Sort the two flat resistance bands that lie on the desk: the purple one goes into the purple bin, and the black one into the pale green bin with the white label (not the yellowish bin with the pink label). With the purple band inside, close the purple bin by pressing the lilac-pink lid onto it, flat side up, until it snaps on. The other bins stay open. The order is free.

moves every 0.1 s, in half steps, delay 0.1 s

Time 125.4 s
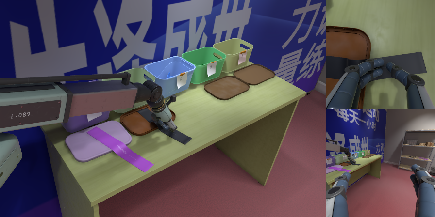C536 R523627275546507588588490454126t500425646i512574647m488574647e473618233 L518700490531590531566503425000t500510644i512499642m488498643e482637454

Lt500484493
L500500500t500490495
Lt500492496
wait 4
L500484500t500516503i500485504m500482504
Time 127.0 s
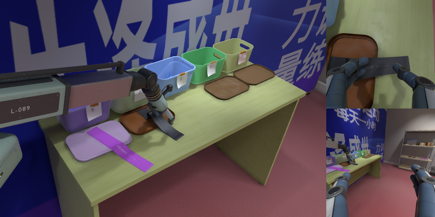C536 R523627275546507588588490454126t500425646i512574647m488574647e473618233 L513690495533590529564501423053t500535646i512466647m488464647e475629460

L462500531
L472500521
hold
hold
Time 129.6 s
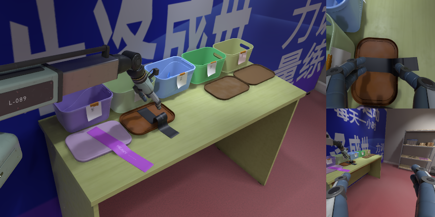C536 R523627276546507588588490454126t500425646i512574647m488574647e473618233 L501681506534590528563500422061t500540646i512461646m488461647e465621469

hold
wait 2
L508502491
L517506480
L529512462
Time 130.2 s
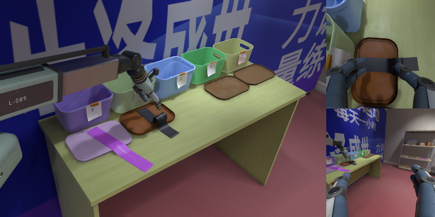C536 R523627276546507588588490454126t500425646i512574647m488574647e473618233 L501681506534590528563500422061t500540646i512461646m488461647e466622469

L539516450
L541526448
L536536454
L524548471
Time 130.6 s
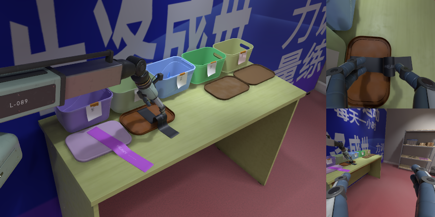C536 R523627275546507588588490454126t500425646i512574647m488574647e473618233 L507684499534590528563500422061t500540646i512461646m488461647e471625462

L514554483
L505554494
L500546497
L498532499
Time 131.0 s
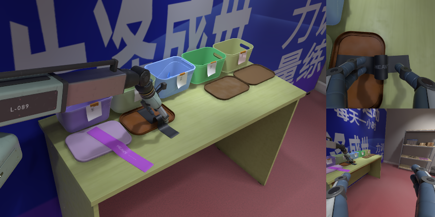C536 R523627276546507588588490454126t500425646i512574647m488574647e473618233 L509693496534590528563500422061t500540646i512461646m488461647e472632461

hold
hold
hold
hold
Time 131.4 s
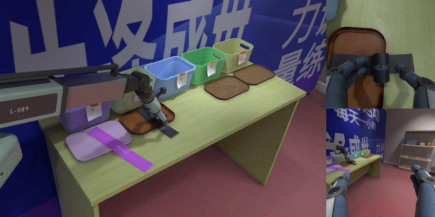C536 R523627275546507588588490454126t500425646i512574647m488574647e473618233 L509696496534590528563500422061t500540646i512461646m488461647e472634461

hold
L501498498t500482500i500514500m500515500
Lt500479499i500517498m500516499
Lt500476497i500517498m500516499
Lt500477495i500516498m500516498
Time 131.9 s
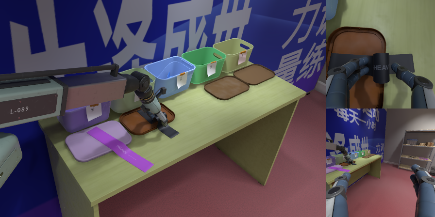C536 R523627275546507588588490454126t500425646i512574647m488574647e473618233 L509696496534590528563500422033t500524645i512473646m488473646e472634461

Lt500479494i500514498m500515498
Lt500481494i500514498m500515498
Li500514497m500515497
Li500514496
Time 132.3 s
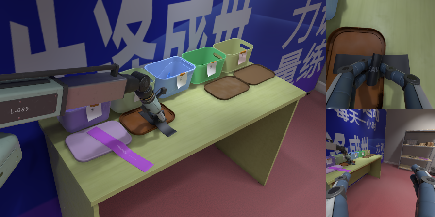C536 R523627276546507588588490454126t500425646i512574647m488574647e473618233 L509696496534590528563500422000t500504641i512487644m488487645e472634461

Lm500512496
hold
hold
L497482500
L496460502500498500500
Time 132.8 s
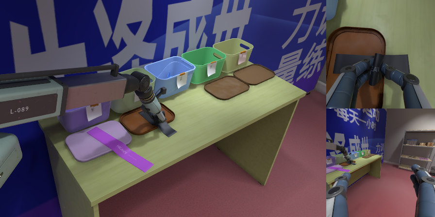C536 R523627275546507588588490454126t500425646i512574647m488574647e473618233 L509696496534590528563500422000t500505643i512489645m488489646e472633461

L493424505500496500500
L491394511500494500500
L487368515500492500500
L483356520500490500500
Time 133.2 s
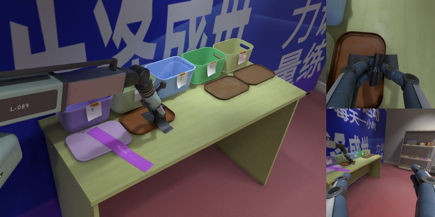C536 R523627276546507588588490454126t500425646i512574647m488574647e473618233 L508685497533590529565500424000t500505643i512489645m488489646e471622461

L478350523500490500500
L474348528500490500500
L470348533500490500500
L468350536500490500500
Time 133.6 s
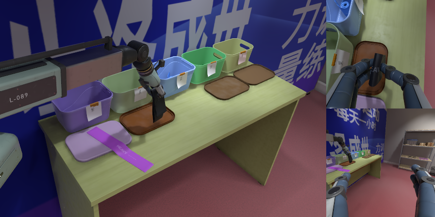C536 R523627276546507588588490454126t500425646i512574647m488574647e473618233 L505662501532590530569500427000t500505643i512489645m488489646e469603464

L465350539500490500500
L465352539501490498500
L464356540501490498500
L466364537500490500500
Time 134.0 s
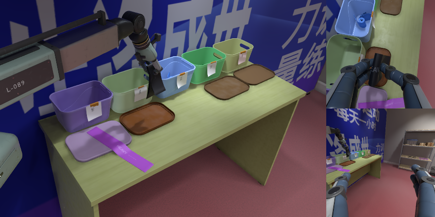C536 R523627276546507588588490454126t500425646i512574647m488574647e473618233 L500640507531590532572500431000t500505643i512489645m488489646e465585468

L472386531500492500500
L478412523
L486446514
hold
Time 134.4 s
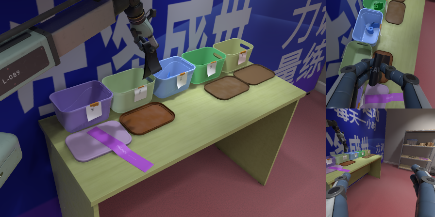C536 R523627276546507588588490454126t500425646i512574647m488574647e473618233 L495623512530590533575500434000t500505643i512489645m488489646e463572472

hold
hold
hold
hold
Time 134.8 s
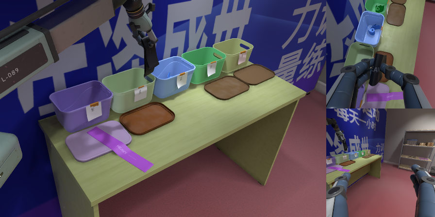C536 R523627276546507588588490454126t500425646i512574647m488574647e473618233 L495621513529590533575500434000t500505643i512489645m488489646e463571472

hold
hold
hold
hold
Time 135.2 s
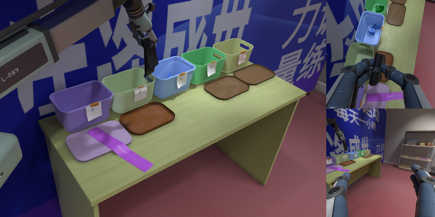C536 R523627276546507588588490454126t500425646i512574647m488574647e473618233 L495621513529590533575500434000t500505643i512489645m488489646e463571472

hold
hold
hold
hold
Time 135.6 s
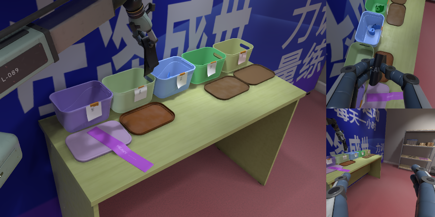C536 R523627276546507588588490454126t500425646i512574647m488574647e473618233 L495621513529590533575500434000t500505643i512489645m488489646e463571472

hold
hold
hold
hold
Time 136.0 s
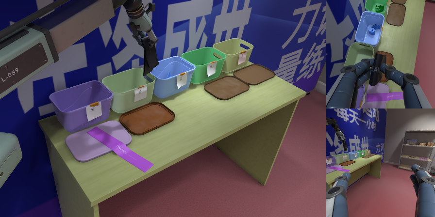C536 R523627276546507588588490454126t500425646i512574647m488574647e473618233 L495621513529590533575500434000t500505643i512489645m488489646e463571472

hold
L490494509
L478492523
L458488548
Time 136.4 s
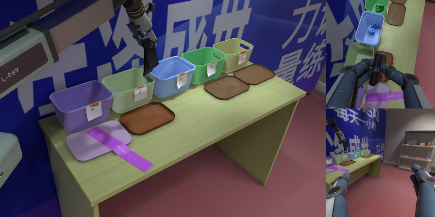C536 R523627276546507588588490454126t500425646i512574647m488574647e473618233 L494621513529590533575500434000t500505643i512489645m488489646e463571472

L438486568501500498500
L423484587
L415488596
L419512591503498500500
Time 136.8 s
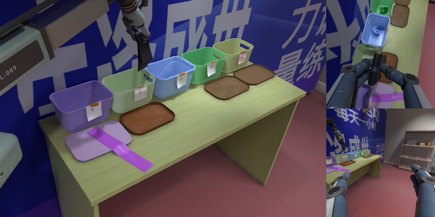C536 R523627276546507588588490454126t500425646i512574647m488574647e473618233 L485619524530589533575500434000t500505643i512489645m488489646e454569483

L430540577
L452574551
L471596528
L487610513
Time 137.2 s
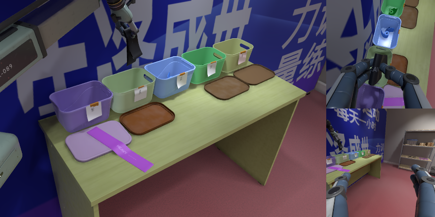C536 R523627276546507588588490454126t500425646i512574647m488574647e473618232 L476624535530589534575500434000t500505643i512489645m488489646e447573491

L496616505
L500620503
L503622503
L502622504
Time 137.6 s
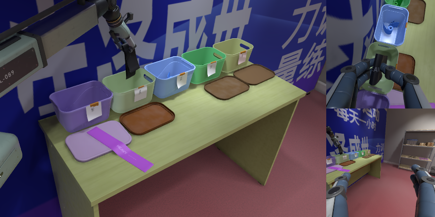C536 R523627276546507588588490454126t500425646i512574647m488574647e473618233 L474644537530589535576500435000t500505643i512489645m488489646e446592493

L502624504
L503624505501500498500
L503622505
L503620505
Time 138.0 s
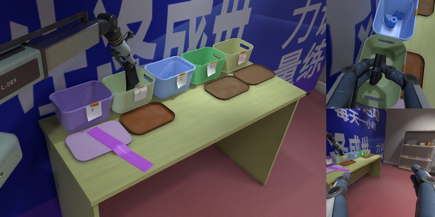C536 R523627276546507588588490454126t500425646i512574647m488574647e473618233 L475663538530589535576500435000t500505643i512489645m488489646e446609494

L502614504
L502596504
L500574503
L502546501
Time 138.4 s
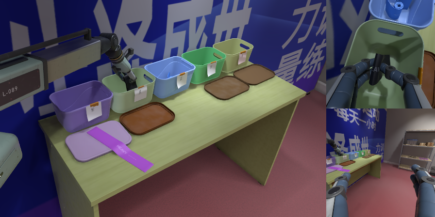C536 R523627276546507588588490454126t500425646i512574647m488574647e473618233 L475680539530589535576500434000t500505643i512489645m488489646e447622495

hold
hold
hold
hold
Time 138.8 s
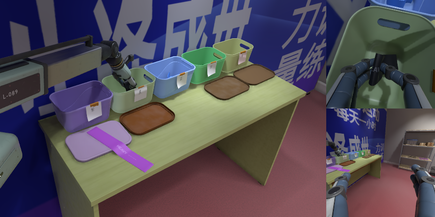C536 R523627276546507588588490454126t500425646i512574647m488574647e473618233 L475685539530589535576500435000t500505643i512489645m488489646e447625495

hold
Lt500506502i500493502m500497501
Lt500519503i500486502
Li500486501
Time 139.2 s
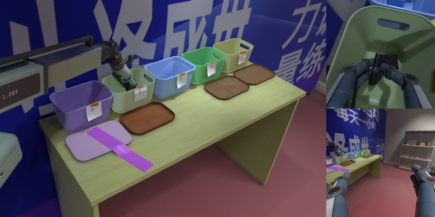C536 R523627276546507588588490454126t500425646i512574647m488574647e473618233 L475685539530589535576500435003t500507643i512487646m488488646e447625495

Lt500519501i500486500m500498500
Lt500512500i500490500
hold
hold
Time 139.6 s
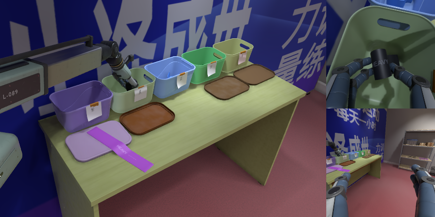C536 R523627276546507588588490454126t500425646i512574647m488574647e473618233 L475685539530589535576500435033t500529645i512471646m488485647e447625495

hold
hold
hold
L498482496t500499500i500501500m500486500
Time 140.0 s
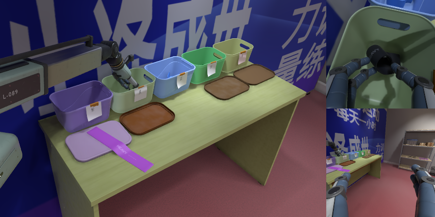C536 R523627276546507588588490454126t500425646i512574647m488574647e473618233 L475685539530589535576500435036t500531645i512470647m488485647e447625495

L497462495
L494430492
L490402487i500501500
L492384470
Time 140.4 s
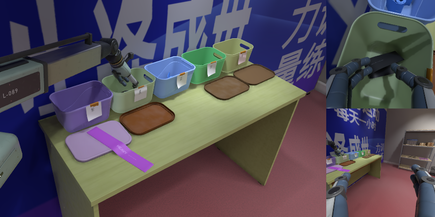C536 R523627276546507588588490454126t500425646i512574647m488574647e473618233 L475680538530589535576500435041t500530645i512470647m488473647e447622494

L492382447499500502500
L496410414499498502500
L502442385497496503500
L506476365496496505500
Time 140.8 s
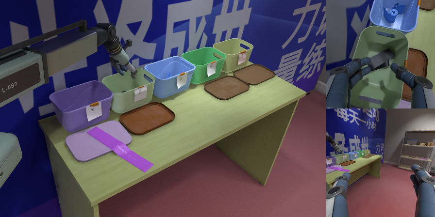C536 R523627276546507588588490454126t500425646i512574647m488574647e473618233 L474663530530589535576500435042t500530645i512471647m488471647e445606483

L508494356496496505500
L511506353496496505500
L511514353496494505500
L509522354
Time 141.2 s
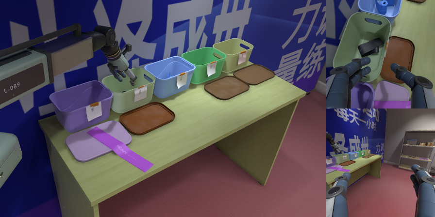C536 R523627276546507588588490454126t500425646i512574647m488574647e473618233 L475661508527590534577501437042t500530645i512471647m488471647e446605463

L509530354496494505500
L510538357
L510544357496496505500
L510548360496496505500
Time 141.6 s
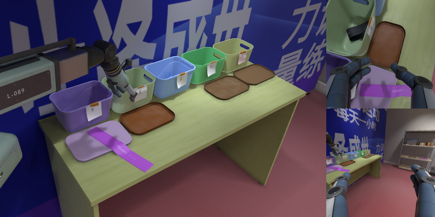C536 R523627275546507588588490454126t500425646i512574647m488574647e473618233 L476666486524591534579502439042t500530645i512471647m488471647e447608443

L509552361496494505500
L508560371496494505500
L508572387
L505584413497498503500
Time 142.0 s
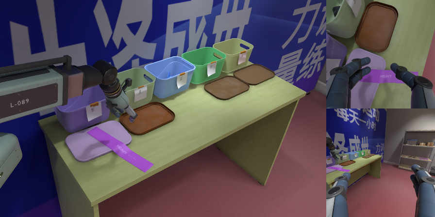C536 R523627275546507588588490454126t500425646i512574647m488574647e473618233 L477675465521592533581503441042t500530645i512471647m488471647e447615425

L503590440
L503584466
L501570483
L501544493
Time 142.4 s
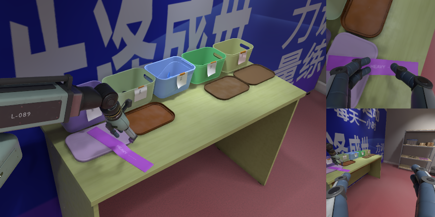C536 R523627275546507588588490454126t500425646i512574647m488574647e473618233 L477688456520592533581503442042t500530645i512471647m488471647e448625420

hold
hold
hold
L500500500
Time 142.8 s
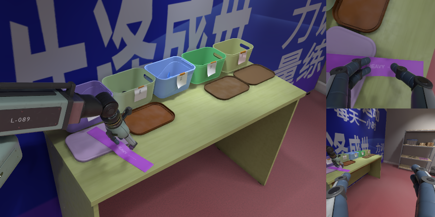C536 R523627275546507588588490454126t500425646i512574647m488574647e473618233 L477693455520592532581503442042t500530645i512471647m488471647e448627420

hold
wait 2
Lt500522500i500511501m500511501
Lt500520501i500510502m500513500
Lt500515501i500511501m500514499
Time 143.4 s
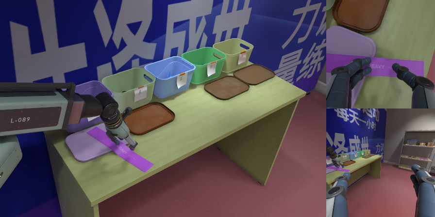C536 R523627275546507588588490454126t500425646i512574647m488574647e473618233 L477693456520593532581503442049t500544646i512477648m488478648e448627420

Lt500508501i500513499m500515497
Lt500506501i500512498m500513497
Lt500506502
Lt500506501
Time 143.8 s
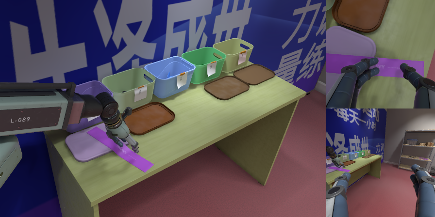C536 R523627275546507588588490454126t500425646i512574647m488574647e473618233 L477693456520593532581503442045t500554647i512490647m488493645e448627420

Lt500507501i500502500
Lt500508500
Lt500508499m500501500
Lt500509499
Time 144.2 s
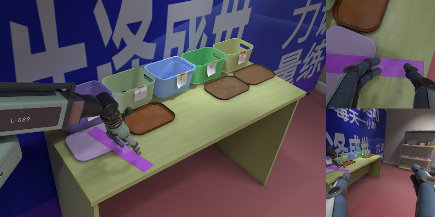C536 R523627275546507588588490454126t500425646i512574647m488574647e473618233 L477693456520593532581503442052t500562648i512492647m488495644e448627420

Lt500509499
Lt500508499
Lt500508498
L498500499
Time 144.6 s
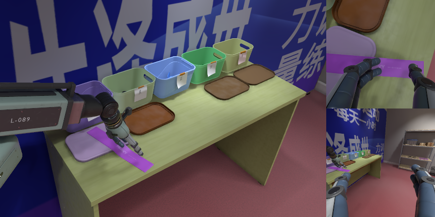C536 R523627275546507588588490454126t500425646i512574647m488574647e473618233 L477693456520593532581503442062t500573646i512492647m488496644e448627420

L498508499
L498518499498500499500
L498528499
L498536499497500497500
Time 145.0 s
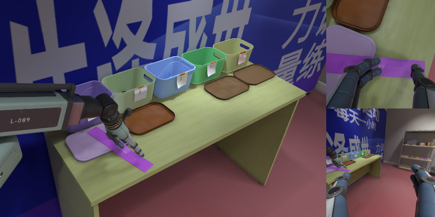C536 R523627275546507588588490454126t500425646i512574647m488574647e473618233 L477695455520593532581503442065t500576645i512492647m488496644e448629420

L501536498498500496500
L501532498
L498522499
L498512499498500499500
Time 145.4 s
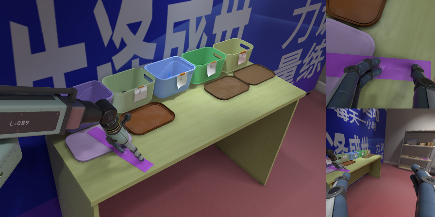C536 R523627275546507588588490454126t500425646i512574647m488574647e473618233 L477700455521593531581501442065t500576645i512492647m488496644e448632420

hold
hold
hold
Lt500495500i500508495m500501500
Lt500492501
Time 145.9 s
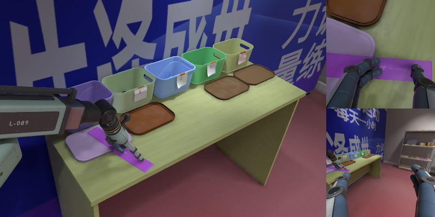C536 R523627275546507588588490454126t500425646i512574647m488574647e473618233 L477700456522593531581500442065t500576645i512492647m488496643e447633421

Lt500473507i500506496
Lt500466505
Lt500464503
Lt500464501
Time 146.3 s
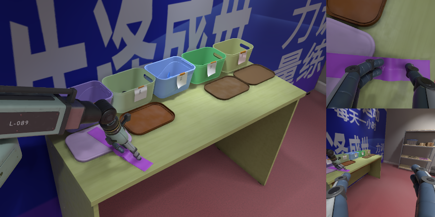C536 R523627275546507588588490454126t500425646i512574647m488574647e473618232 L478700455523593530581499442042t500557650i512499642m488496643e447633421

Lt500464497
Lt500464494
Lt500464492
L496510505t500467487
